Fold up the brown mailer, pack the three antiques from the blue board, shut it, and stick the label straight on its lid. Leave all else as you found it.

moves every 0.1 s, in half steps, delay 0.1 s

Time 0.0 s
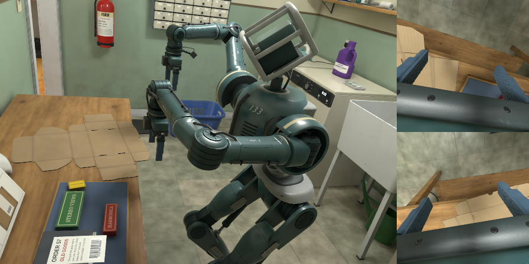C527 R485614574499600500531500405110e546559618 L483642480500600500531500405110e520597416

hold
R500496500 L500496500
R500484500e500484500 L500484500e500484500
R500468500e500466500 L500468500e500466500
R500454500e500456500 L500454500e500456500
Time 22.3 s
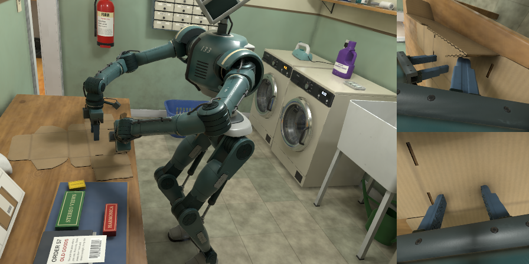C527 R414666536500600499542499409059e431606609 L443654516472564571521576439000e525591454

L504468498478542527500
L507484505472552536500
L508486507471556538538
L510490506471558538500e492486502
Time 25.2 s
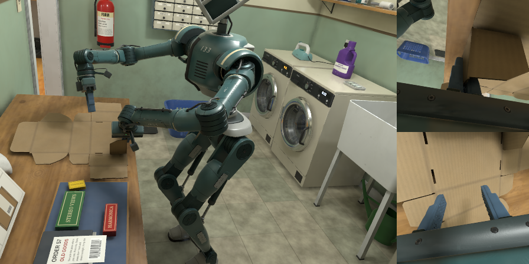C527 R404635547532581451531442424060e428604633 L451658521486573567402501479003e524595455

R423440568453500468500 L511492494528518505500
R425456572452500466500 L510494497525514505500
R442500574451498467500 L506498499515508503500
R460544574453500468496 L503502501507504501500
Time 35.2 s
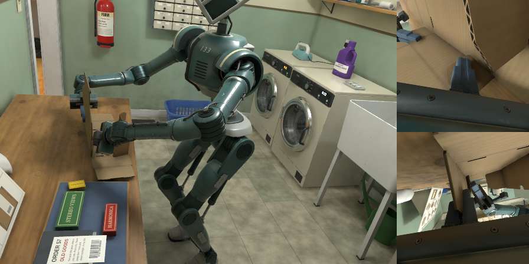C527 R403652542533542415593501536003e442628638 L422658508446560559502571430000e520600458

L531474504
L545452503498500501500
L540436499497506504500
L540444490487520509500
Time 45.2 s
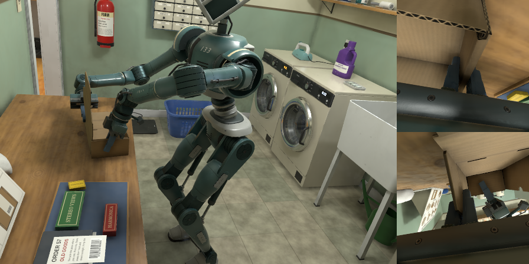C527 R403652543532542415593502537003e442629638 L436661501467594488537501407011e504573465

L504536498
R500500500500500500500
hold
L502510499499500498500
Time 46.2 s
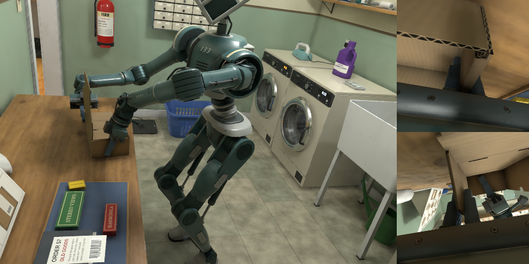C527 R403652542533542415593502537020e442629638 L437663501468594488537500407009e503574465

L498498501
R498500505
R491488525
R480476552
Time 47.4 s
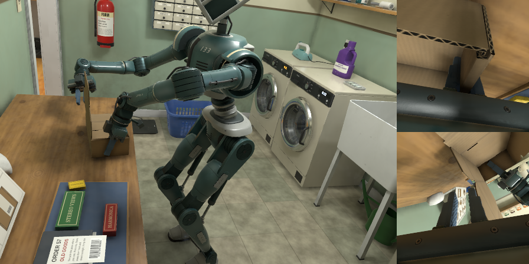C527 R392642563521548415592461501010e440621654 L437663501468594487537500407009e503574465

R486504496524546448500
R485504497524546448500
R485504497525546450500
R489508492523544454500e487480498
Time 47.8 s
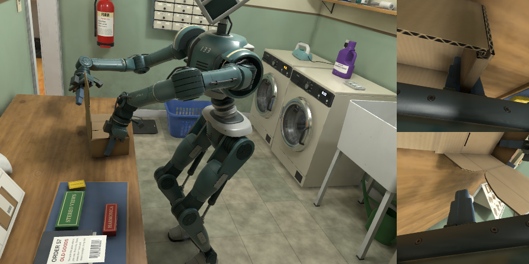C527 R389643562512557418566434464000e439618655 L437663501468594487537500407009e503574465

R502532474516532466500e491496484
R512554455509518479500e497514470
R516560450504508491500 L500500500
R515548460
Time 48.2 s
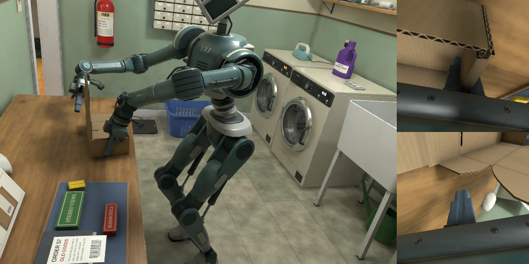C527 R390654553510561422546427449000e438620650 L437663501468594487537500407009e503574465

R511528478
R505510493500500500500
hold
R500498500
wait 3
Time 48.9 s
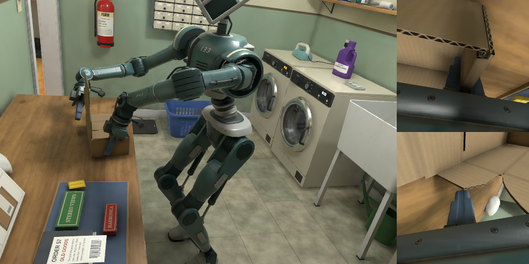C527 R391656551510561422546427449000e438621648 L437663501468594487537500407009e503574465

R498498501
hold
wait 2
R521502509
R543502520
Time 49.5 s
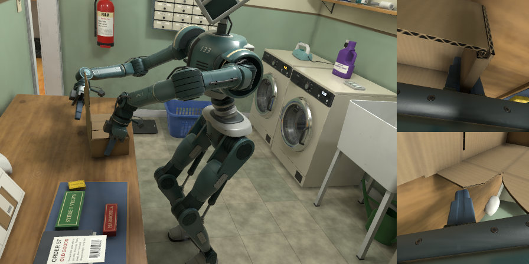C527 R392656551510561422546427449000e439622649 L437663501468594487537500407009e503574465

R559502525
R566502517
R570502499
R568502479
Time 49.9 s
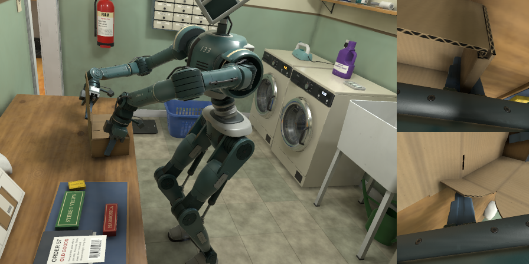C527 R404656555509561422546428449000e444623659 L437663501468594488535500406009e503574465

R555502459
R539500442
R517498434
R498498433
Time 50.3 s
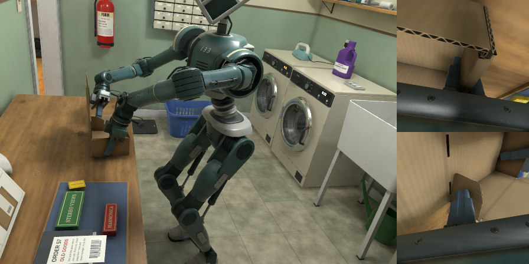C527 R415657546510562422546427449000e443625653 L437663501468594487537500407009e503574465

R482500446e481500447
R481496465
R494480492
R513460516
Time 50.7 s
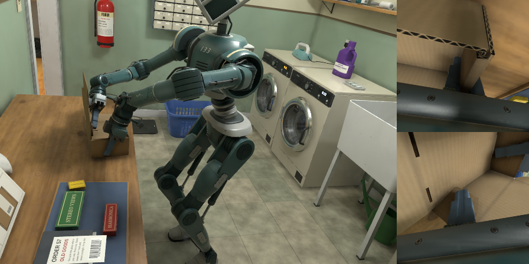C527 R412656536510561422546427449000e440625646 L436663501468594487538500408009e503574465

R522442529501500497500
R529438537502500492500
R547450554508500482500
R567468573512500471500
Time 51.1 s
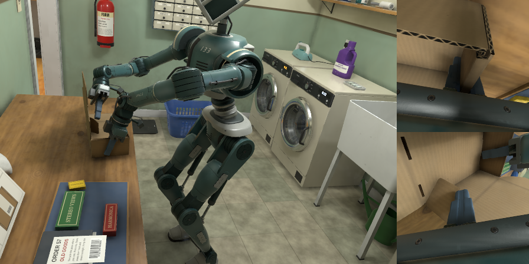C527 R418644543512562423543426448000e440620655 L437663501468594487537500407009e503574465

R578478583513500468500
R584486584511500469500
R591504576508498477500
R592526566504498486500e542474575
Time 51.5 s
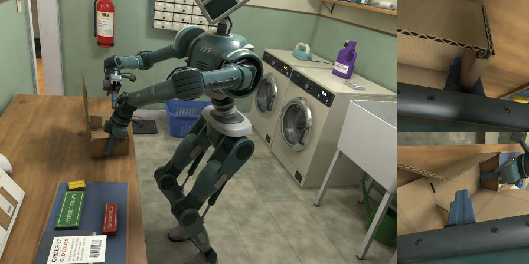C527 R434640560525564428526424441000e446615671 L437663501468594487537500407009e503574465

R569550549
R540568533
R516568517
R499556507
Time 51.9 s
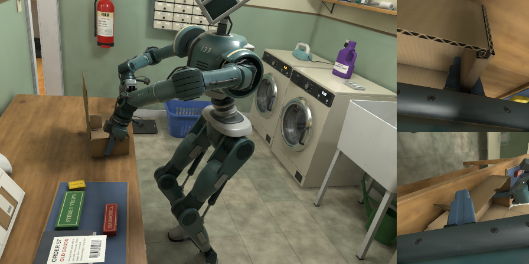C527 R447651569528564429524423440000e453614680 L437663501468594487537500407009e503574465

R496532500
hold
hold
hold
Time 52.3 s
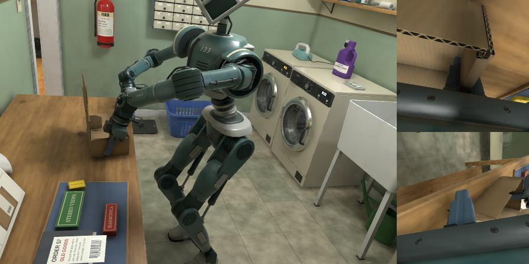C527 R446657570528564429524423441000e454615679 L437663501468594487537500407009e503574465

R473502496
R444502494
R426502490
R421500484500500500500
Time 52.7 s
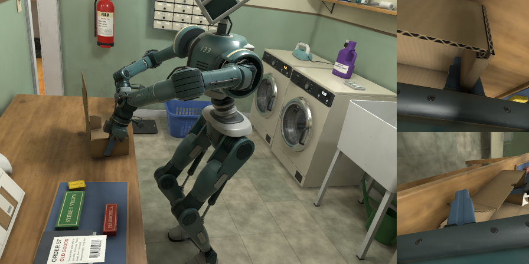C527 R437657569528564429524423440000e451617676 L437663500469594486538499407009e503574465

R428500464
R443502444
R469502430
R493500424
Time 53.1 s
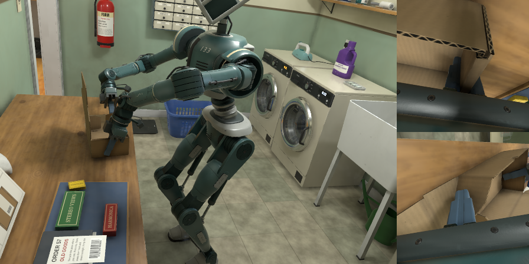C527 R425658558529564429524423441000e445622662 L436663501469594486538499408009e503574465

R526498429
R547498440
R554498464e498506488
R544496485
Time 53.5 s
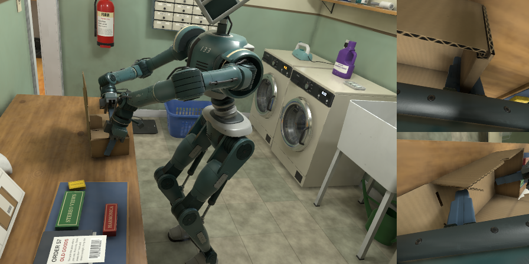C527 R433657546529564429524423440000e443625655 L437663501468594488536500407009e503574465

R510478497
R477456503
R458436516502502504500
R454428529501504506500
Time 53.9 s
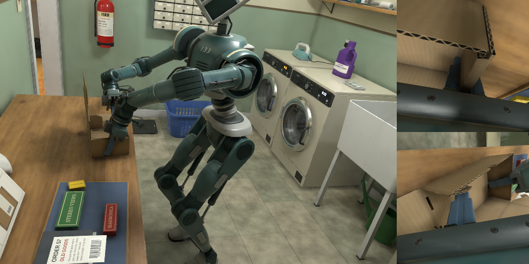C527 R430649547527565429524424440000e441621655 L437663501468594488537500407009e503574465

R439438555501510511500 L501500497504500503500e504494498
R425456581501514515500 L501500497509500504500e511498492
R424478600502516517500 L501498497512500505500
R429496609502518517500 L502498499512500505500
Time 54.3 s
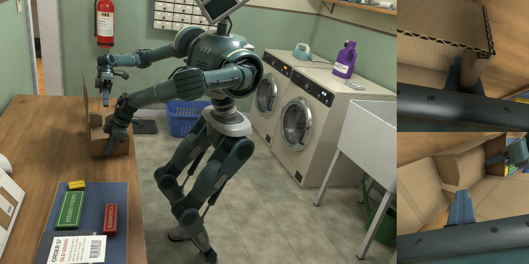C527 R416639563514568428526427437000e442612668 L437663500466594492537506407009e505574463

R436512614501518520500 L500500500512500505500
R445526613503516519500 L500500500512500505500
R453548598501514515500 L501500497511500503500
R463566574502512512500 L502500499511500503500
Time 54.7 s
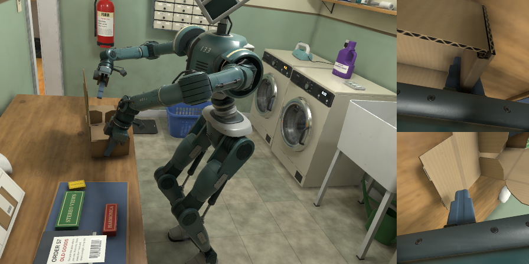C527 R404644586496570428528432432000e452605684 L437663500463593500536514408009e509575461

R481582537
R500582500e502524492 L500500500
R517556464500500500500
R522516440
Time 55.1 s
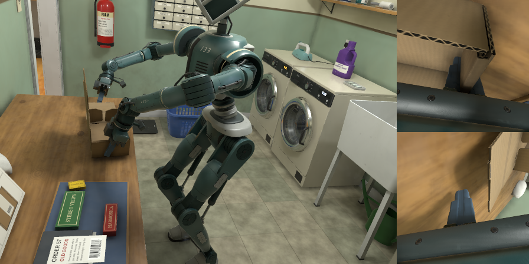C527 R402660588492570429528433431000e453608684 L437663500462593502536517408009e511576460

R526474434
R524444439
R525430441503500501500 L501500502495500498500
R527428436504500503500 L499500503488500495500
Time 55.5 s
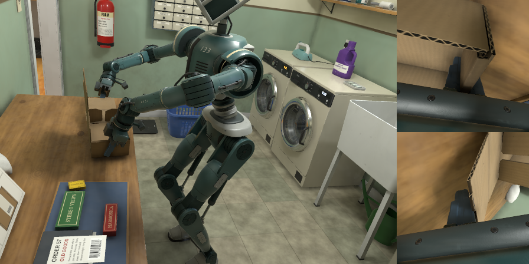C527 R408650574492570429528434431000e449610678 L437663500463593501537516408009e510576460

R528432430507500505500 L498500505486500494500
R528440426512500505522 L497500504486500494500
R529454423520500507500 L499500503486500494500
R527470429524500510500 L500500500484500495500
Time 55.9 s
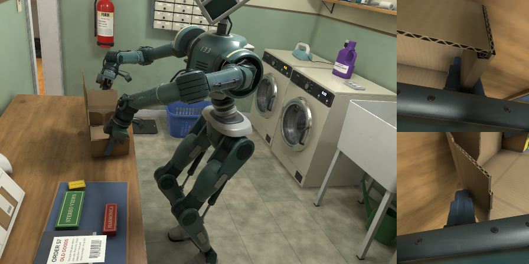C527 R414638559489576436530442425007e440612664 L437663501466594492537506407009e506574463

R522490443526500511500 L500500500488500495500
R517506459527500513534
R512516471527500513500
R509520479529500512532
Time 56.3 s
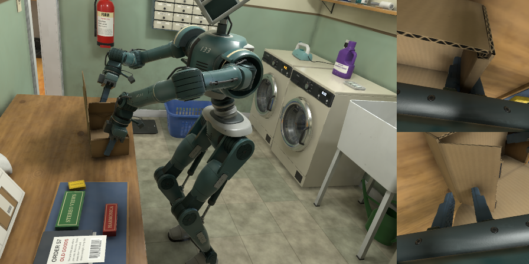C527 R418638549481586453534461415039e433612646 L437663501468594488536501407009e504574465

R507524487528500510500
R504528491526500511500
R505530493527500513500
R503532494529500512494
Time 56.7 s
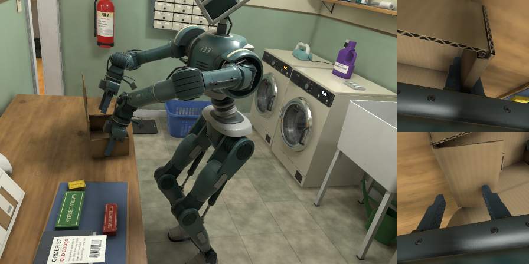C527 R419643547473592472536482409062e430611634 L437663501469594487536499407009e503574465

R503536496530500509500
R500538500528500510487e498492454
R498544505526498511500
R496548509525498509486
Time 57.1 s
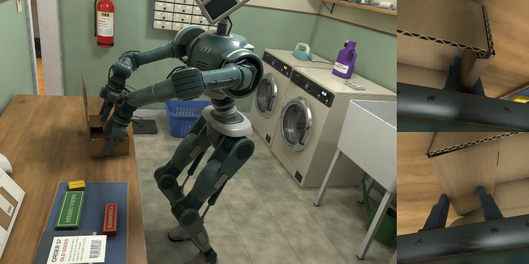C527 R419651546466594491537504407046e430610625 L437663501469594487536499407009e503574465

R493550517519500506500
R494548519508500502469 L499498503503500501500
R496532514499500498500
R499518507493500495500
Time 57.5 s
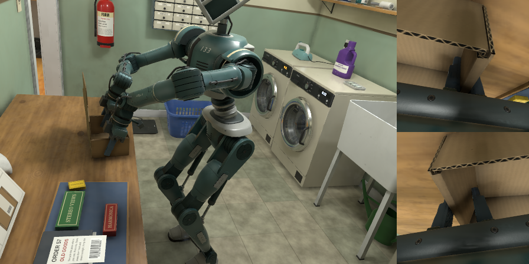C527 R418657549463593496537511408027e431612625 L437664501468594487537499407009e503574465

R499518507493500495500
R499518507495500496500
R499516507495500496500
R501516506495500496500
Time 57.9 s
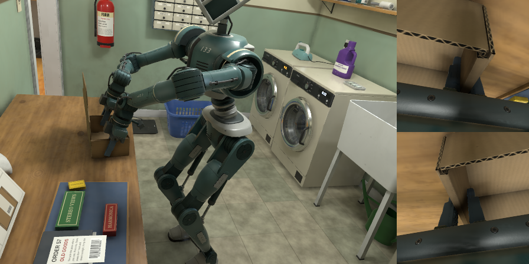C527 R418657549467594487537501407014e431613630 L437664500468594487537499407009e503574465

hold
R500518504
R500526504504500500496
R500534504
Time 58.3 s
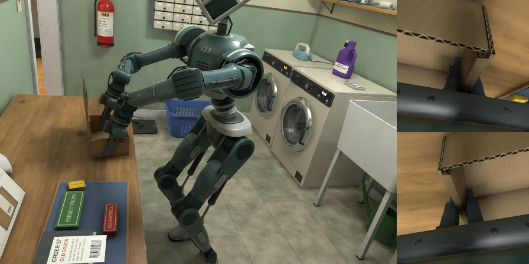C527 R418658549467593485537498407013e431613631 L437663500469594486537499407009e503574465

R500540504
R502540504505498497500
hold
hold
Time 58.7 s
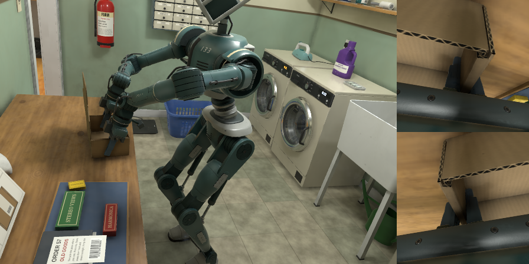C527 R417663550468594487537499407010e432615632 L437664500468594487537499407009e503574465

hold
hold
R502500499
R504494498502500499510
R504492498
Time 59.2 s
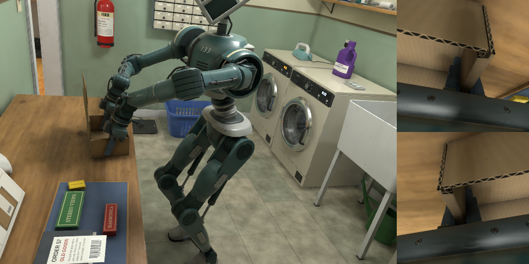C527 R417663550468594487537500407010e432615631 L437664501469594487537499407009e503574465

hold
hold
R500494500
R506472503
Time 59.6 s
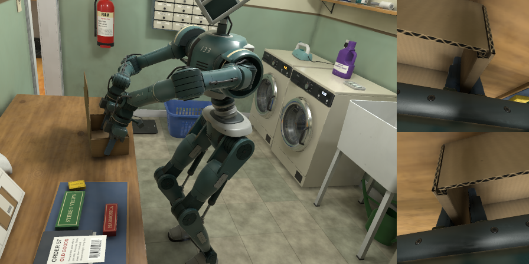C527 R418662550468594488537500407020e432615631 L436663501468594487537500407009e503574465

R514446506e489476501
R522422511499498503500e484466504
R522412515497492504500
R508434519493472508500
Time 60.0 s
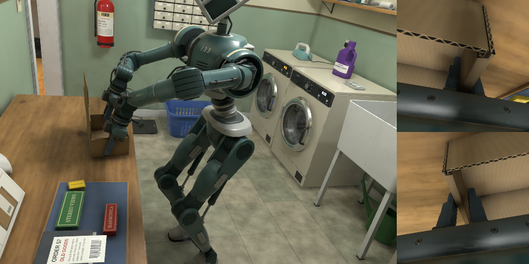C527 R422646552467593485540500408020e429609632 L437663501468594487537500407009e503574465

R489464522488452516500
R479482525485442519500
R477484524484438520500
R477484521482434521500
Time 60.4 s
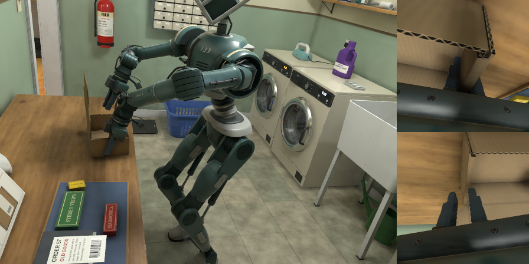C527 R419641556465587466568499427020e431605651 L436663501468594487537500407009e503574465

R478486523482434521500
R481488524484434520500
R480486522484434520500
R479486520483438518500
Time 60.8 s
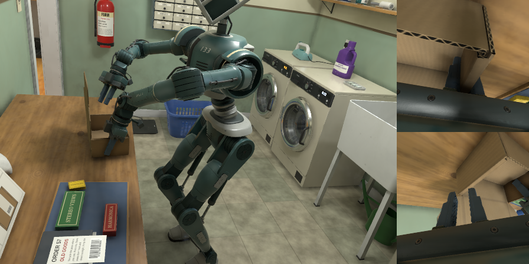C527 R415637561475576440594505467020e438600670 L437663501468594487537500407009e503574465

R479486520483440518500
R481486519484442520500
R481486519484444520500
R474486514484448517500
